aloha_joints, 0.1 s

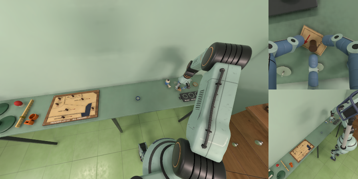R joints 33 48 85 6 41 -87, 469 -313 26, 1 0 -100, 65 76 1, 36, tips 0 -26 146, 22 13 146, -23 13 146. Torso joints 292. Base. Camera 43 198 713, 57 -10 -82, -17 -98 0
[0.571, 0.833, 1.486, 0.106, 0.723, -1.515, 0.25, 0.000, -0.026, 0.146, 0.022, 0.013, 0.146, -0.023, 0.013, 0.146, 0.292, 0.000, 0.000, 0.000]

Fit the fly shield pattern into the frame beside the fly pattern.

[0.569, 0.837, 1.486, 0.106, 0.718, -1.514, 0.25, 0.000, -0.026, 0.147, 0.023, 0.013, 0.147, -0.023, 0.014, 0.147, 0.292, 0.000, 0.000, 0.000]
